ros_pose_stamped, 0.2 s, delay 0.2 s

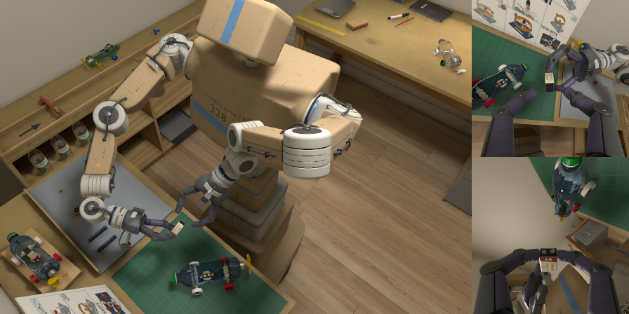R 443 23 157, -36 91 -22, -57 -40 -71, 21, tips 0 -22 130, 0 16 131. L 396 36 204, 62 -33 -71, 4 -89 45, 42, tips 0 29 146, 0 -29 147. Base. Camera 710 410 1087, -50 -34 -79, -56 83 0
right_pose: {position: {x: 0.4431, y: 0.0235, z: 0.1568}, orientation: {x: -0.767, y: 0.143, z: 0.335, w: 0.528}}
right_gripper: {position: 0.0208}
right_thumb: {thumb_x: 0.0000, thumb_y: -0.0219, thumb_z: 0.1298}
right_index: {index_x: 0.0000, index_y: 0.0155, index_z: 0.1307}
left_pose: {position: {x: 0.3961, y: 0.0358, z: 0.2040}, orientation: {x: 0.919, y: 0.093, z: 0.318, w: 0.214}}
left_gripper: {position: 0.0420}
left_thumb: {thumb_x: 0.0000, thumb_y: 0.0294, thumb_z: 0.1461}
left_index: {index_x: 0.0000, index_y: -0.0291, index_z: 0.1467}
base: {forward: 0.0000, left: 0.0000, turn_left: 0.000}

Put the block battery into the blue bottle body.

right_pose: {position: {x: 0.4430, y: 0.0234, z: 0.1569}, orientation: {x: -0.767, y: 0.144, z: 0.336, w: 0.528}}
right_gripper: {position: 0.0059}
right_thumb: {thumb_x: 0.0000, thumb_y: -0.0088, thumb_z: 0.1236}
right_index: {index_x: 0.0000, index_y: -0.0054, index_z: 0.1168}
left_pose: {position: {x: 0.4119, y: 0.0300, z: 0.1861}, orientation: {x: 0.922, y: 0.094, z: 0.309, w: 0.211}}
left_gripper: {position: 0.0289}
left_thumb: {thumb_x: 0.0000, thumb_y: 0.0246, thumb_z: 0.1461}
left_index: {index_x: 0.0000, index_y: -0.0246, index_z: 0.1467}
base: {forward: 0.0001, left: 0.0001, turn_left: 0.000}
